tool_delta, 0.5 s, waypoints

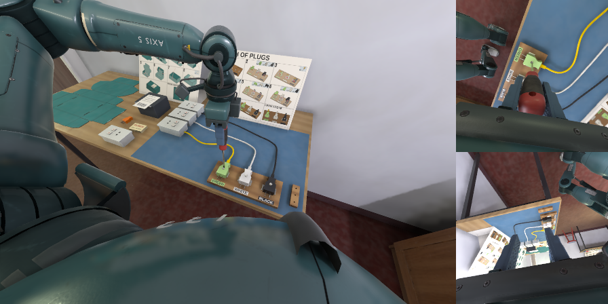R 497 237 176, -61 75 27, -39 1 -92, 44. L -17 292 318, 0 100 -1, 18 1 98, 33. Base. Head 23 49. Camera 483, 0 75 66, 100 0 0

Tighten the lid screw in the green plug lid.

R500500500 L500499500502499371468 E500500
